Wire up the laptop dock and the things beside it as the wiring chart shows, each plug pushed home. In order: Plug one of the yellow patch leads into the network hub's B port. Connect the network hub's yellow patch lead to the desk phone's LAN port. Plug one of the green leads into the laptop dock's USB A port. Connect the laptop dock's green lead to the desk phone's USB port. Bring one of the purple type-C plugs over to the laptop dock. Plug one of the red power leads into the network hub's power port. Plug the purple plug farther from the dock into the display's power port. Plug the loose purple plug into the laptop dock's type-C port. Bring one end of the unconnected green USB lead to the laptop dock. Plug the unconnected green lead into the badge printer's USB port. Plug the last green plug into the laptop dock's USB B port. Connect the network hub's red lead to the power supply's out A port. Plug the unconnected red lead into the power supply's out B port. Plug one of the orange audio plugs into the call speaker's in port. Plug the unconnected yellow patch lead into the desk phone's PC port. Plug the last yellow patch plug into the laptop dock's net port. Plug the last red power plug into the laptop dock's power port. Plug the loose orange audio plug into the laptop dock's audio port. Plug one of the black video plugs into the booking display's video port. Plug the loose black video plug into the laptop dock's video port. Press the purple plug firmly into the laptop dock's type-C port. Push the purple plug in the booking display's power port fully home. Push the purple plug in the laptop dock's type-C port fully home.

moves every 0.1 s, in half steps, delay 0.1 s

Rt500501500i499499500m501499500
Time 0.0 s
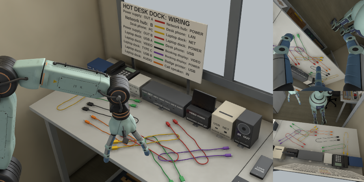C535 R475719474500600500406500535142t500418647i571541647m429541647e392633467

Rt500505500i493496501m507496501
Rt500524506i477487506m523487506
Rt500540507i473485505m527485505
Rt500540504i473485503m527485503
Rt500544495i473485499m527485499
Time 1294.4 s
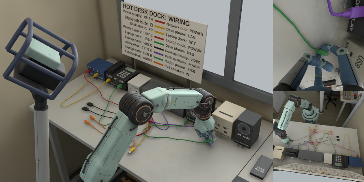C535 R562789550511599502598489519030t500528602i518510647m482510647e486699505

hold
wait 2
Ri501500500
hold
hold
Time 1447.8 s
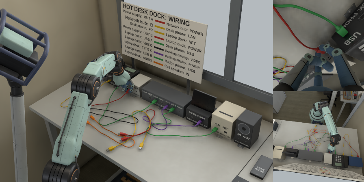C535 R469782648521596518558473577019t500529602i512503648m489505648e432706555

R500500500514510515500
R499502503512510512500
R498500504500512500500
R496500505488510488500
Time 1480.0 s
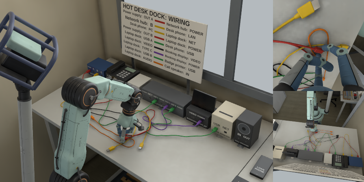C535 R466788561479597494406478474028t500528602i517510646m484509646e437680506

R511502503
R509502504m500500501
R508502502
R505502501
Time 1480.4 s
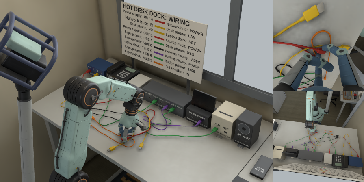C535 R468789562478597494406477474029t500529602i517510646m483510646e438680508

R503500501
hold
hold
Ri492495500m508495500
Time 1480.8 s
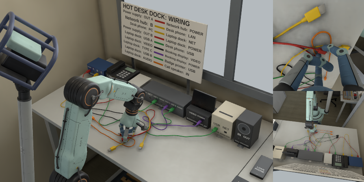C535 R469789562478597494406477474029t500528602i517510646m483510647e438681508

hold
Ri493495500
Ri492494498m507497498
Ri488491496m510496496
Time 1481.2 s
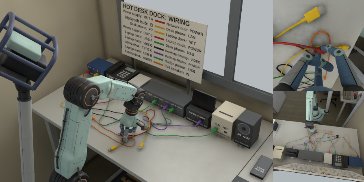C535 R469788562478597494406477474023t500529602i514508648m488506648e438681508

Ri484489494m513496494
Ri483488492m515496493
Ri480487488m517497491
Ri478488486m520499490
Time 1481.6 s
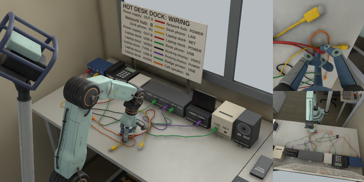C535 R469788562478597494406477474020t500529602i512505649m488503648e438680508

hold
hold
Ri496502497m504503499
Ri493503496m507505498
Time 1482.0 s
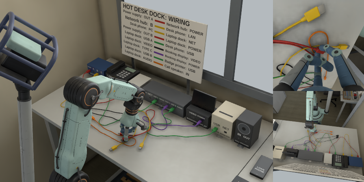C535 R469788562478597494406477474019t500529602i512504648m488503647e438681508

R497498499500502500500i491504494m510506497
R490488499i487502493m513505495
R487480501502506499500i484499493m516502494
R486476504502510499500i481496493m519497492
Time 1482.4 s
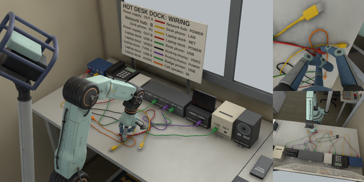C535 R468787562478597494406477475023t500529602i512508646m488510648e437680507

R487476510500514500500
R489480513500518500500
R490484515500520500500
R491486512500516500500
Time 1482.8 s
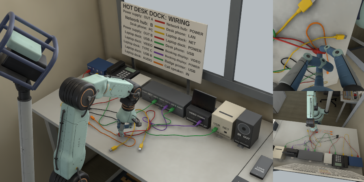C535 R465782564478598497403478486022t500529602i510505647m488511649e435679504

R495492507500510500500
hold
R500500500501500502500
hold
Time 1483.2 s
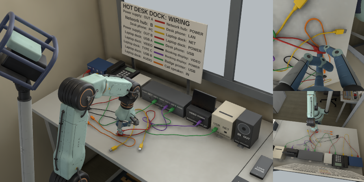C535 R464780565478598498403478493021t500529602i510504647m488512649e434678504

hold
hold
hold
hold
hold
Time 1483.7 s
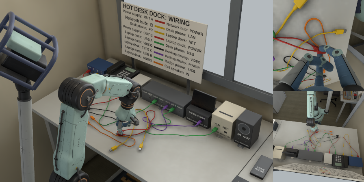C535 R464780565478597499403477492021t500528602i510504647m488512649e434678504

hold
hold
R500502507499504498500
R502502515499508498500
